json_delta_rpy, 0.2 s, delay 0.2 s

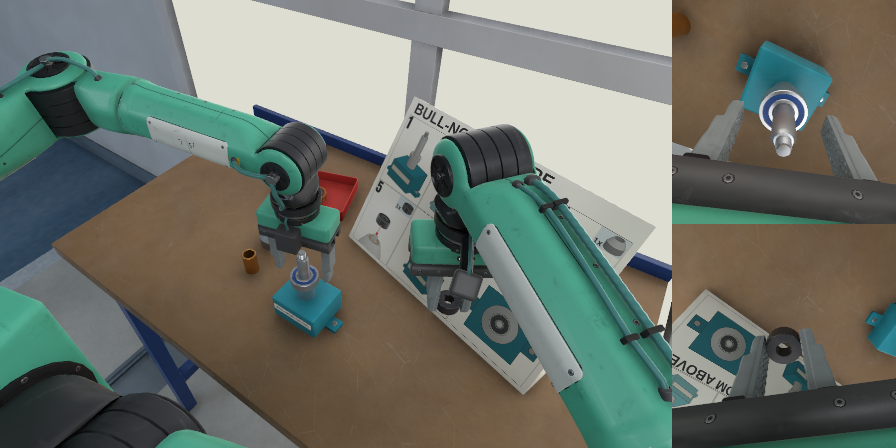R 407 -444 1014, 0 -1 -100, -31 95 -1, 29. L 449 -218 940, 0 0 -100, 0 -100 0, 71. Base. Camera 47 -446 1480, 66 28 -70, 37 -93 -2

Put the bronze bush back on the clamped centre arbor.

{"right": {"grip": 0.17}, "left": {"position": {"x": 4.8, "y": 12.6, "z": 19.2}, "grip": 0.46}}
